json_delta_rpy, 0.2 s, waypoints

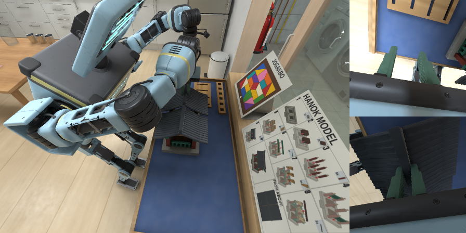R 443 110 1024, 0 -1 -100, 99 15 0, 14. L 402 363 1033, 0 0 -100, 15 -99 0, 39. Base. Camera 549 -438 1506, -18 62 -76, 96 27 -1

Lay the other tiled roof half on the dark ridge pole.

{"right": {"position": {"x": 0.0, "y": 0.0, "z": -3.0}, "grip": 0.00}, "left": {"position": {"x": -0.1, "y": -0.1, "z": 0.1}}, "base": {"forward": 0.0, "left": -0.2, "turn_left": 0.0}}
